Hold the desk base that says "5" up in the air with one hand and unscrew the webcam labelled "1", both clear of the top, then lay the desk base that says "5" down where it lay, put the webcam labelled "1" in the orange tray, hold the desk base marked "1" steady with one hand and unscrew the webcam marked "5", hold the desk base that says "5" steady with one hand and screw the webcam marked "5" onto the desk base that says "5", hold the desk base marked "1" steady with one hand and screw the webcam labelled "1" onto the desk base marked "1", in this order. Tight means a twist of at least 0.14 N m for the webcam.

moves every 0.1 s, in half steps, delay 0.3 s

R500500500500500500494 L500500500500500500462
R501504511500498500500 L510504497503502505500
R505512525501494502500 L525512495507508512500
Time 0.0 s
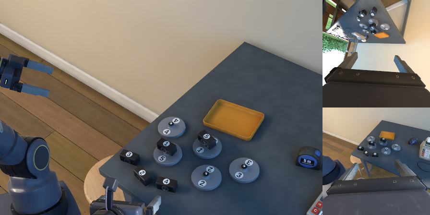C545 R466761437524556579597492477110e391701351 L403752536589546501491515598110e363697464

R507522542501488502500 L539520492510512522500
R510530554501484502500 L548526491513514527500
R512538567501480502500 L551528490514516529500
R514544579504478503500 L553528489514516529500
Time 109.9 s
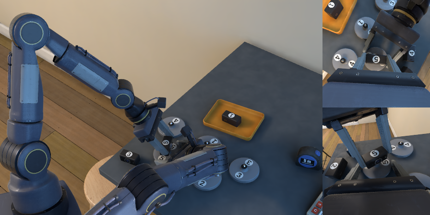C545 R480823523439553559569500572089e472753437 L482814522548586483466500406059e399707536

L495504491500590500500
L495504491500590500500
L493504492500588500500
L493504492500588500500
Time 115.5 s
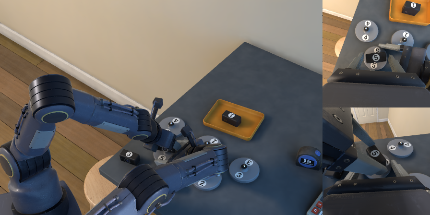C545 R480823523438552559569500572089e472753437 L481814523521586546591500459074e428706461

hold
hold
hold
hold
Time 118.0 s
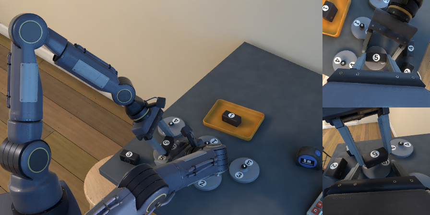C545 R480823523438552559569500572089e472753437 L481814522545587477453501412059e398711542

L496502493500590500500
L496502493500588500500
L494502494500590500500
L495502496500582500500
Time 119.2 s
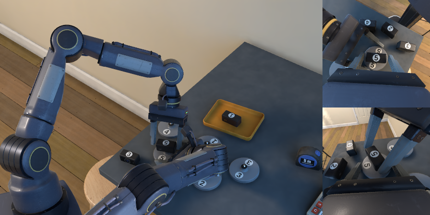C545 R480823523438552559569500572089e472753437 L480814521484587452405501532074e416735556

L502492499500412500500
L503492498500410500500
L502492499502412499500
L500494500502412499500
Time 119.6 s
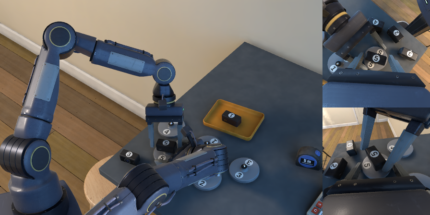C545 R480823523438552559569500572089e472753437 L480814521503587450400500493074e406727554

L501494502500410500500
L503496501499416498500
L503496501501426497500
L500498500500432500500
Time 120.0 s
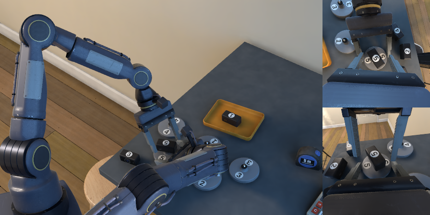C545 R480823523438552559569500572089e472753437 L481813521533587464426500432074e398713544

L498498501500444500500
L498498501500456500500
L499498498500464500500
L499498498500466500500
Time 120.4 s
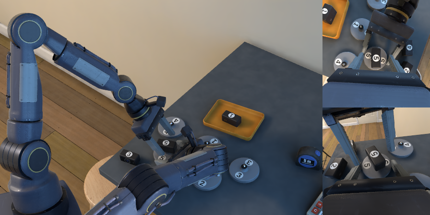C545 R480823523438552559569500572089e472753437 L481813522548587486472500404074e400704532

L499498498500466500500
L498498501501466502500
L498498501501466502500
L497498499502466499500
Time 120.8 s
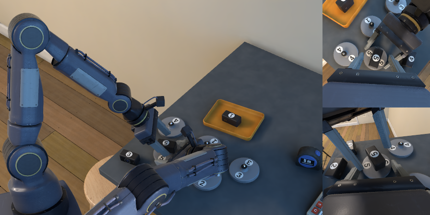C545 R480823523438552559569500572089e472753437 L482813522550586499499499400074e405699520

L497500499502466499500
L498500501502464499500
L498500501500456500500
L498502501501436502500
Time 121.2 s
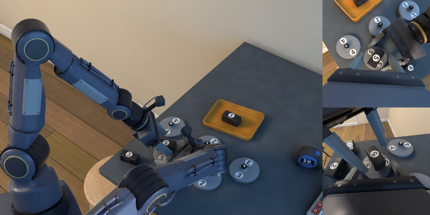C545 R480823523438552559569500572089e472753437 L481813523549587512524500403074e412696504

L498500501503418501500
L497500499502414499500e550544353
L496502500502420499500
L496504500502436499500e535544423
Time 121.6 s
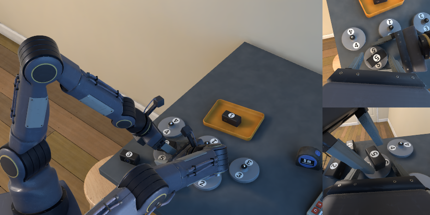C545 R480823523438552559569500572089e472753437 L481814523539587530561500421074e422699477

L496502497500456500473
L497500499500480500500
hold
hold
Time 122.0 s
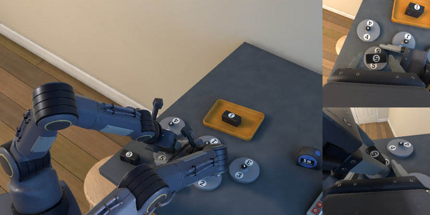C545 R480823523438552559569500572089e472753437 L481814523518586547593500463074e429707459

hold
hold
hold
hold
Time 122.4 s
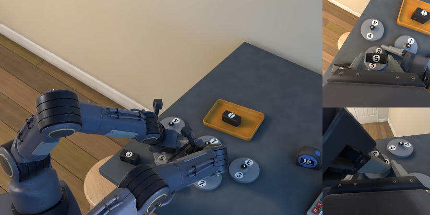C545 R480823523438552559569500572089e472753437 L481814523516586548595500468060e430708459

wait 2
L499498498500538500500
L501498497500574500500
L499500498500586500500
L499500498499586503500
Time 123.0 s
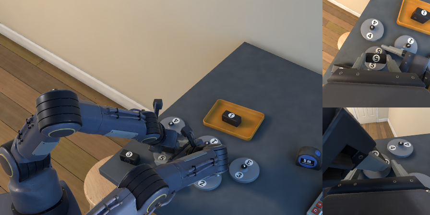C545 R480823522438552559569500572089e472753437 L481814523521586546591500458059e428706462

L500500496499576503500
L498502497500562500500
L499502494498556501500
L497502495499546503500
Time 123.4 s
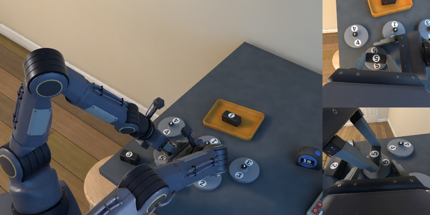C545 R480823523438552559569500572089e472753437 L481814523544586525550500413059e419697489

L497502495500540500500
L497502495500534500500
L497502495499534503500
L497502495499532503500e472524568
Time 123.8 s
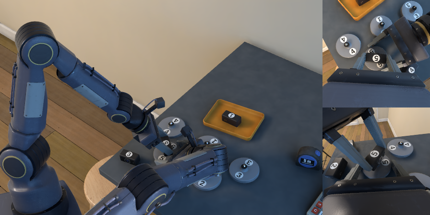C545 R480823523438552559569500572089e472753437 L482814523550586508515500401059e410697512

L497502495501536502500
L497502495501540502500e479528560
L497502495498542501500
L497502495498540501500e487528546
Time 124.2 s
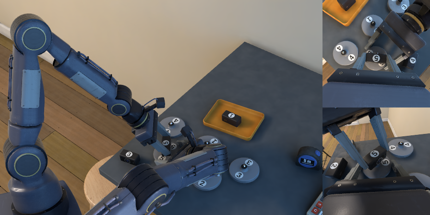C545 R480823523438552559569500572089e472753437 L482814522550586495490501401059e403702527

L497502495501552502500
L498502492501572502500
L496502493498582501500
L496502493498586501500
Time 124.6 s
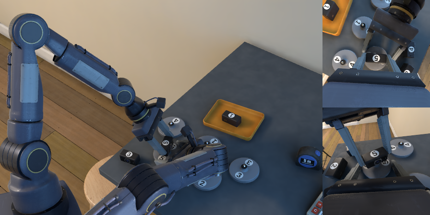C545 R480823523438552559569500572089e472753437 L481814522545587479457501410059e399708538

L495502491500588500500
L495502491500588500500
L493502492500588500500
L494502494500586500500
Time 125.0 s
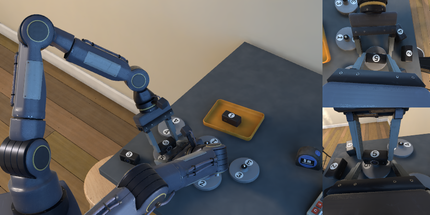C545 R480823523439552559569500572089e472753437 L481814522523587456411500454059e401721551

L494502494500576500500
L495500496500560500500
L497500495500538500515
L497500495501516502500
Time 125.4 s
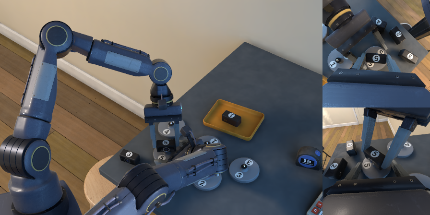C545 R480823523438552559569500572089e472752437 L480814521493587451401500515059e412732556

hold
L497500495500500500500
hold
hold
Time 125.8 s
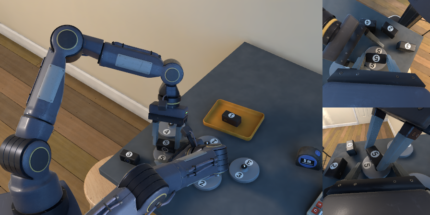C545 R480823523438552559569500572089e472753437 L480814521484587453405500532066e416735555

L498498497500480500500
L501496497500444500500
L502494499500418500500
L502492499500412500500
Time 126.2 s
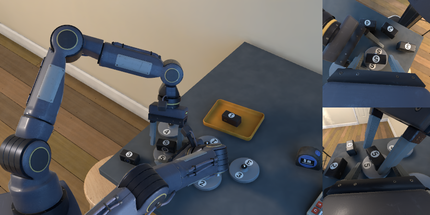C545 R480823523438552559569500572089e472753437 L480814521487587452404500527074e415734555

L503492498500414500500
L502492499500412500500
L502492499500414500500
L501494502502412499500
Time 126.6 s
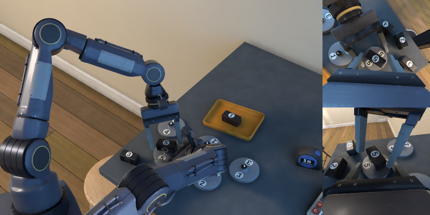C545 R480823523438552559569500572089e472753437 L481813521517587453406500465074e403723552

L501496502501418497500
L501498502499426498500
L501498502500432500500
L500498500500444500500
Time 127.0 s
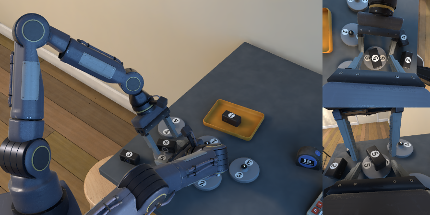C545 R480823523438552559569500572089e472753437 L481813522542587473446500416074e397710541

L499496498502458499500
L498498501500464500500
L499498498500468500500
L498498501501468502500
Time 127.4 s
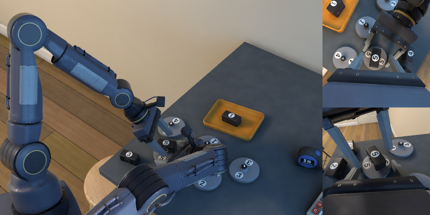C545 R480823523438552559569500572089e472753437 L481813522550586493485500401074e401702528

L499498498501466502500
L499500498500464500500
L498498501502464499500
L498498501502464499500
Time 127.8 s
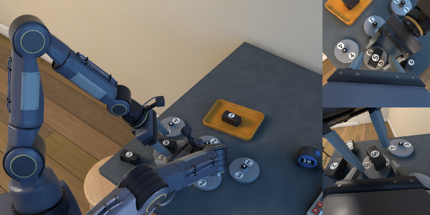C545 R480823523438552559569500572089e472753437 L481813522549587504509500400074e407698516

L497498499502464499500
L498502501501454502500
L497502502501432502500
L498500501502418499500e555532352
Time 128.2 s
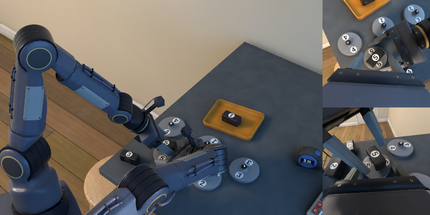C545 R480823523438552559569500572089e472753437 L481813523547587518535500406074e414696498

L497500499502412499500
L496502500502422499500
L496502500502438499500
L497502499500462500473
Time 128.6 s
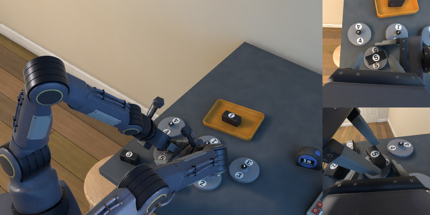C545 R480823523438552559569500572089e472753437 L481814523530587540580500440074e425701470

L497500499500484500500
hold
hold
hold
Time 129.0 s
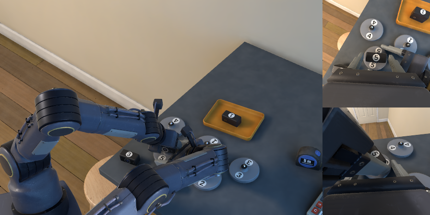C545 R480823523438552559569500572089e472753437 L481814523516587548595500468074e430708459

hold
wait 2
L499500498500538500500
L501500497500574500500
L499500498498586501500
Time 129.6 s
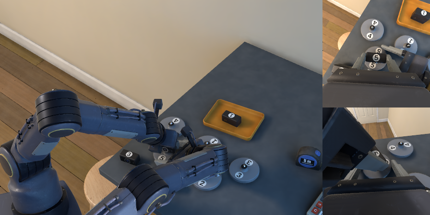C545 R480823523438552559569500572089e472753437 L481814523516586548595500468059e430708458

L498502497498584501500
L498502497498574501500
L498502497499564503500
L497504495498556501500
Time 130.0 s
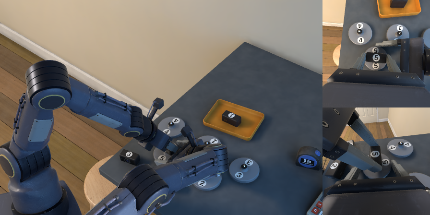C545 R480823523438552559569500572089e472753437 L481814523540586531561500421059e421698481

L497502495498548501500
L497502495501538502500
L497502495500536500500
L497502495500534500500
